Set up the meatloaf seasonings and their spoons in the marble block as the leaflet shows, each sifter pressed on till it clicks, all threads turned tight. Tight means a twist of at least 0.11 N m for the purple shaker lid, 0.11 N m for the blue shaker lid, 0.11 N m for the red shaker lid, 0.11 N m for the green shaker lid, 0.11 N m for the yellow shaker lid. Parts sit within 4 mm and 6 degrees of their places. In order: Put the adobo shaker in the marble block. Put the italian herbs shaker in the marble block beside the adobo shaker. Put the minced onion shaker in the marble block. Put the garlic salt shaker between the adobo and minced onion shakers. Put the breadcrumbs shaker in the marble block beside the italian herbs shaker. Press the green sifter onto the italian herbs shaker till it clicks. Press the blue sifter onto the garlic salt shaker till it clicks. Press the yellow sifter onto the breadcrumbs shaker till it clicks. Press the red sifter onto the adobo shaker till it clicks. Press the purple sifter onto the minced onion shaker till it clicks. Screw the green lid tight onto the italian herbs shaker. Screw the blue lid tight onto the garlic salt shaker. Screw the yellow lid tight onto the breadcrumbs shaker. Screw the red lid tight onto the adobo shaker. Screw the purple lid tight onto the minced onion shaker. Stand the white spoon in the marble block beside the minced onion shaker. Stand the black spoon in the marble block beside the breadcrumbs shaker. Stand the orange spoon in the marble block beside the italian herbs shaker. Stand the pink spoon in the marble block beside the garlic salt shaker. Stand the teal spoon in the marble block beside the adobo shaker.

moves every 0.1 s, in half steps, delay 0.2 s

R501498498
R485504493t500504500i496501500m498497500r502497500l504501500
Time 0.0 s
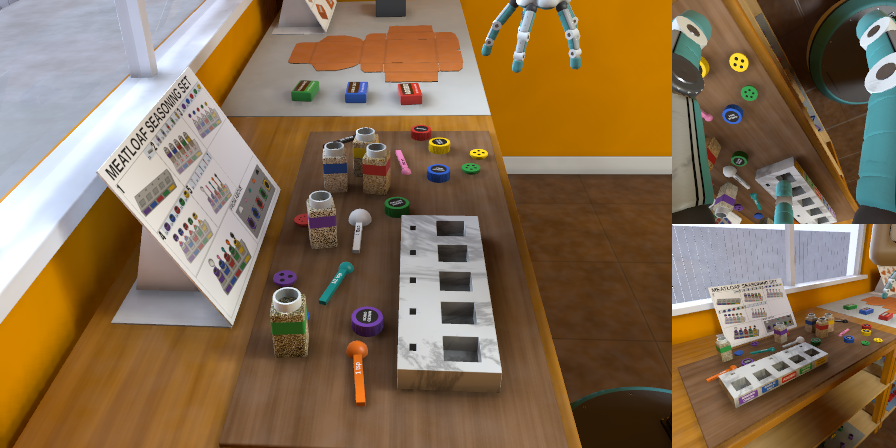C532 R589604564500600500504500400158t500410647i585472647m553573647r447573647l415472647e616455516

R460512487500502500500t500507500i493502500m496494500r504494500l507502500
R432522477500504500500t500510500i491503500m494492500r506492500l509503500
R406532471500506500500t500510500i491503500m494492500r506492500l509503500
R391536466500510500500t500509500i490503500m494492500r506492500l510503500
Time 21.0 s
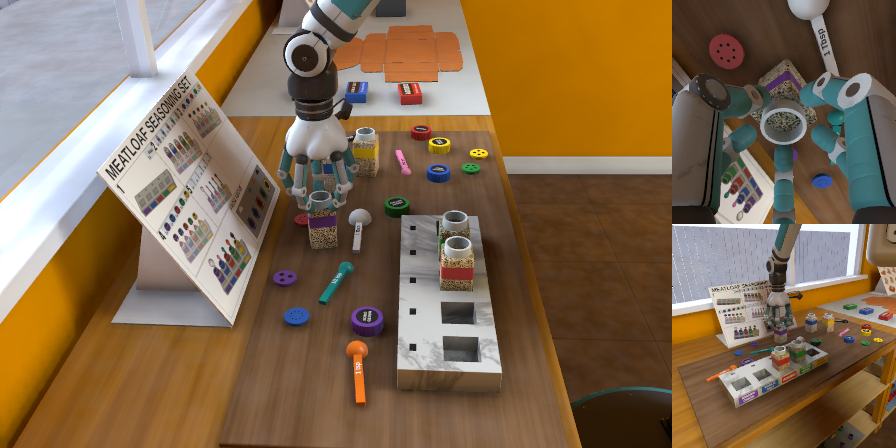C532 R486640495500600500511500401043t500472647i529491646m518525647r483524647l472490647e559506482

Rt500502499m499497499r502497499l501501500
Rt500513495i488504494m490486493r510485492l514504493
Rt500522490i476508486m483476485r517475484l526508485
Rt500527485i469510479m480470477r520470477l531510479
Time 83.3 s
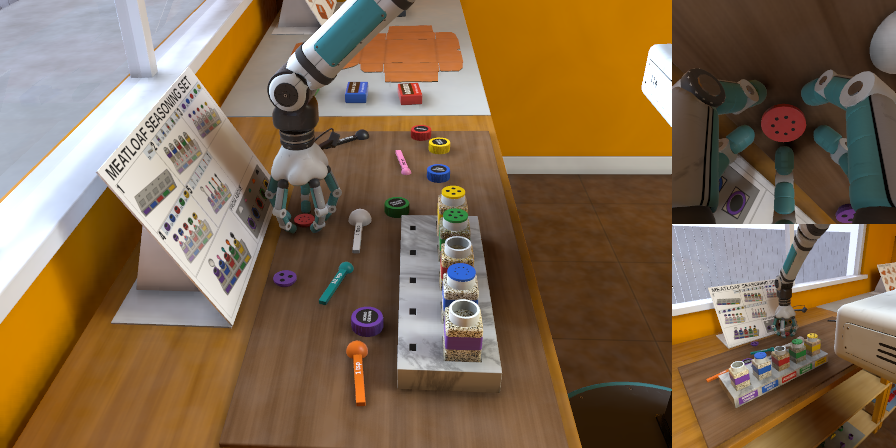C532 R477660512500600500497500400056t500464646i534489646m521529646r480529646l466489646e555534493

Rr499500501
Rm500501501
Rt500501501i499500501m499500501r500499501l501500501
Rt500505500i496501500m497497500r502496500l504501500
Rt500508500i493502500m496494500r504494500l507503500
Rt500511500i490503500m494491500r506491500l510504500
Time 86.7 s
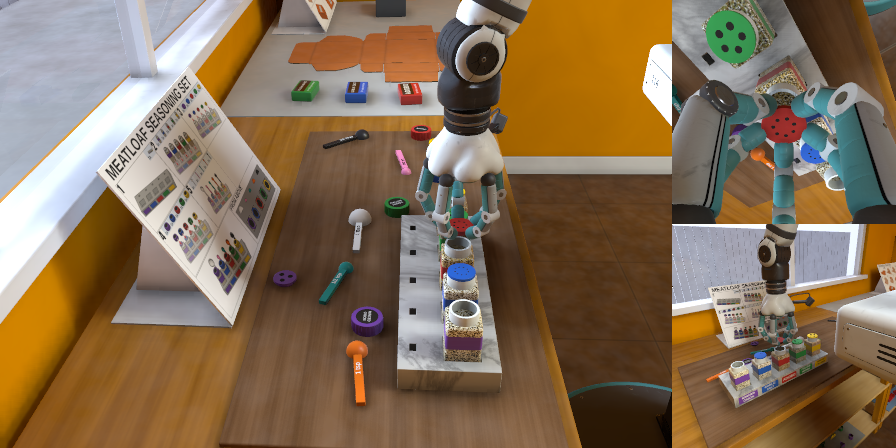C532 R538628451500600500497500400031t500477645i522493645m514519645r486519645l478493645e593480463

R501526503
R501530503
R501528503
R503524503
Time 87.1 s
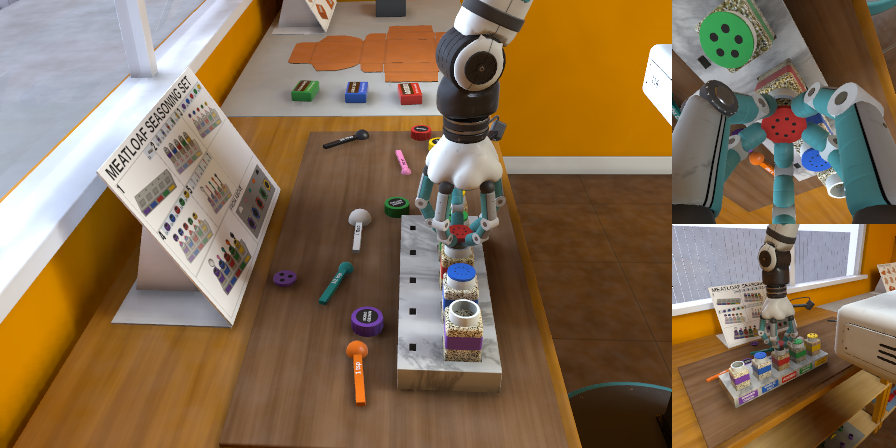C532 R538633452500600500497500400031t500477645i522493645m514519645r486519645l478493645e589482462

R503520503
R504520501
R504526501
R504528501
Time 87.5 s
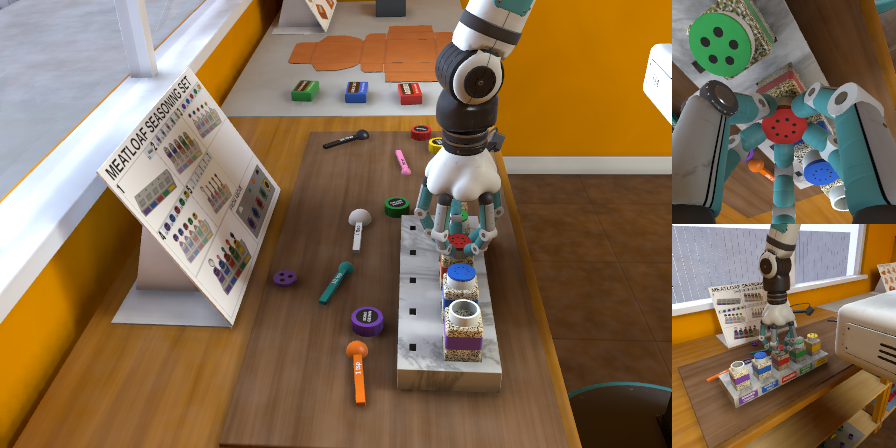C532 R538636452500600500497500400031t500477645i522493644m514519645r486519645l478493645e586484461

R504530501
R504532501
R504528501
R504518501
R504508501
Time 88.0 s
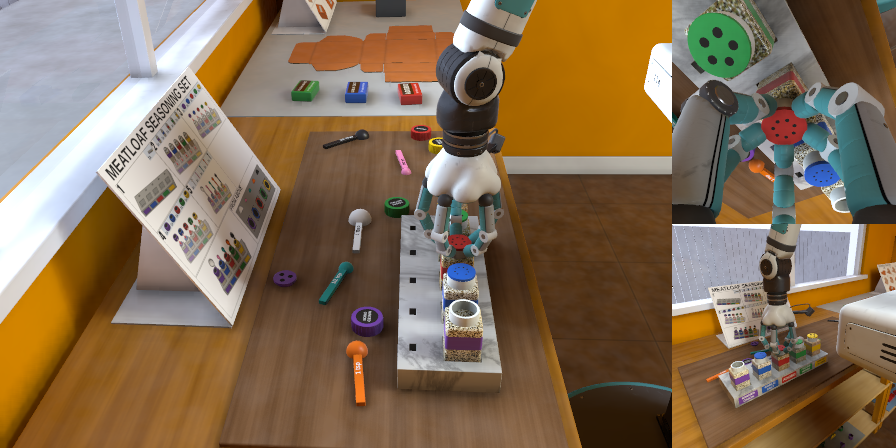C532 R538636452499600500497500400030t500477645i522494644m514519644r486519644l478493644e586484461

R504500501
R504492501
R504490501
R503488503
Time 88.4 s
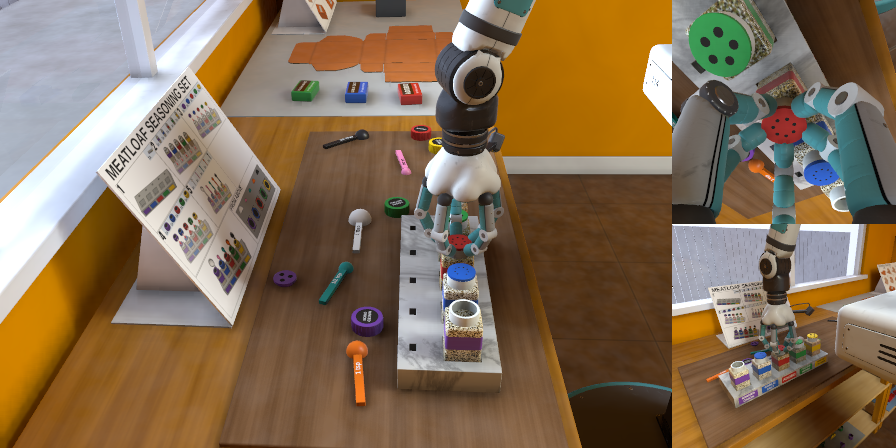C532 R538635452500600500497500400031t500477645i522493645m514519645r486519645l478493645e587484462

R503492503
hold
hold
R502504501t500513493i481506490m488484490r511484490l518506490
